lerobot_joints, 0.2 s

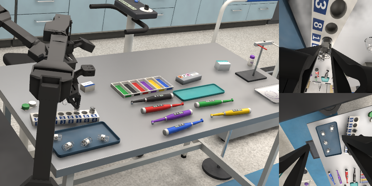R joints 61 12 71 -1 98 60, 266 -110 257, 0 -2 -100, 0 100 -2, 66. L joints 57 36 73 -22 54 55, 426 27 62, 43 -9 -90, 21 98 0, 21. Camera -308 -1222 930, 56 68 -47, 82 -55 17
{"right_j1.pos": 60.5, "right_j2.pos": 11.7, "right_j3.pos": 70.9, "right_j4.pos": -0.6, "right_j5.pos": 98.1, "right_j6.pos": 60.3, "right_grip.pos": 100, "left_j1.pos": 56.7, "left_j2.pos": 36.4, "left_j3.pos": 73.2, "left_j4.pos": -22.4, "left_j5.pos": 53.8, "left_j6.pos": 55.2, "left_grip.pos": 32}

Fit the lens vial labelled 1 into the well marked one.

{"right_j1.pos": 60.5, "right_j2.pos": 11.7, "right_j3.pos": 70.9, "right_j4.pos": -0.6, "right_j5.pos": 98.1, "right_j6.pos": 60.3, "right_grip.pos": 100, "left_j1.pos": 56.6, "left_j2.pos": 36.7, "left_j3.pos": 73.6, "left_j4.pos": -22.7, "left_j5.pos": 53.1, "left_j6.pos": 55.5, "left_grip.pos": 25}
